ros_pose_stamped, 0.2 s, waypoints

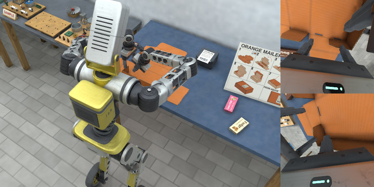R 426 86 82, 3 50 -87, -5 -86 -50, 0. L 470 151 82, -1 0 -100, -100 6 1, 87. Base. Camera -628 -593 1285, 56 34 -75, 51 -86 -1
right_pose: {position: {x: 0.4256, y: 0.0858, z: 0.0824}, orientation: {x: -0.965, y: 0.028, z: -0.008, w: 0.260}}
right_gripper: {position: 0.0000}
left_pose: {position: {x: 0.4701, y: 0.1508, z: 0.0822}, orientation: {x: 0.687, y: -0.727, z: -0.001, w: 0.004}}
left_gripper: {position: 0.0874}
base: {forward: 0.0000, left: 0.0000, turn_left: 0.000}

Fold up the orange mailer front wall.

right_pose: {position: {x: 0.3959, y: 0.0833, z: 0.1047}, orientation: {x: -0.965, y: 0.028, z: -0.006, w: 0.259}}
right_gripper: {position: 0.0002}
left_pose: {position: {x: 0.4689, y: 0.1516, z: 0.0762}, orientation: {x: 0.688, y: -0.726, z: 0.002, w: 0.000}}
left_gripper: {position: 0.0876}
